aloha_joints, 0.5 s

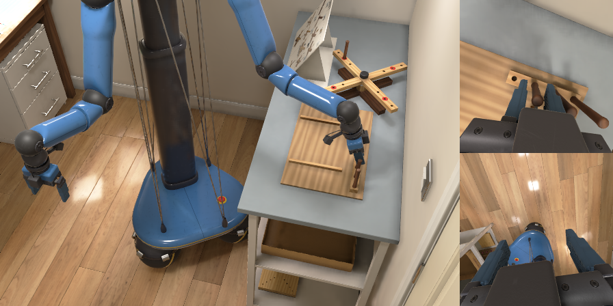R joints 45 12 101 0 -113 -7, 377 -513 978, 0 0 -100, -62 -79 0, 94. L joints 29 20 70 -12 -74 36, 529 515 881, 15 30 -94, 90 -44 0, 30. Torso joints 792. Base. Camera 1509 -334 2229, -64 23 -73, 36 93 -1
[0.508, 0.348, 1.224, -0.202, -1.289, 0.637, 0.32, 0.785, 0.215, 1.763, -0.001, -1.976, -0.123, 1.00, 0.792, 0.000, 0.000, 0.000]

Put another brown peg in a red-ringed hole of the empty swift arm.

[0.509, 0.347, 1.223, -0.200, -1.286, 0.627, 0.00, 0.785, 0.215, 1.763, -0.001, -1.976, -0.123, 1.00, 0.792, 0.000, 0.000, 0.000]
